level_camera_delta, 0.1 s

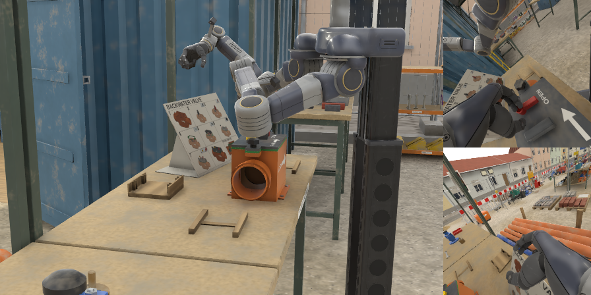R -104 142 2156, 15 57 -81, -98 0 -19, 44, tips 15 17 124, 23 76 126, 6 76 125, -10 40 66, -21 39 60. L 113 332 1848, 1 100 4, -28 4 -96, 20, tips 15 -28 124, 23 -63 124, 6 -63 124, -10 -40 66, -21 -39 60. Base. Camera 544, 0 21 98, 100 0 0

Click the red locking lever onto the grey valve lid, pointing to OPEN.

R499500500500500500499t500500500r500500499l500500500 L498517497496500501509t500500500i501490504m501491504r500500500l500500500 B500500500
